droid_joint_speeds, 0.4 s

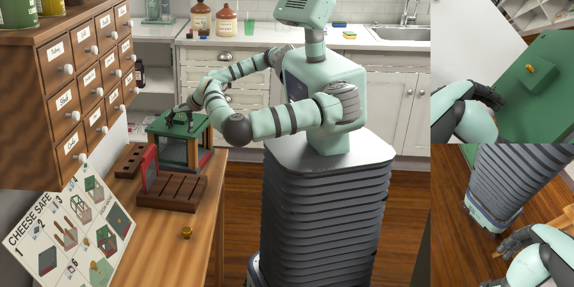R joints -26 72 15 97 123 -99 -73, 214 -550 741, -11 -32 -94, -12 94 -31, 43, tips 13 12 105, 18 67 105, 4 67 106. L joints 89 20 -68 96 67 -85 88, 489 -146 922, 9 -8 -99, -82 56 -12, 60, tips 13 -5 104, 18 -77 106, 4 -77 105. Torso joints 194. Base. Camera 712 1263 1583, -22 -86 -45, -97 24 0

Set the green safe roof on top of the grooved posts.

[-0.01, 0.00, 0.01, 0.01, 0.00, 0.00, 0.00, 0.46, 0.000, 0.000, 0.000, 0.000, 0.000, 0.000, 0.000, 0.000, 0.000, 0.04, 0.01, 0.03, 0.02, 0.07, -0.05, 0.01, 0.52, 0.000, -0.041, 0.000, 0.000, 0.032, 0.000, 0.000, 0.032, -0.001, 0.000, 0.000, 0.000, 0.000]
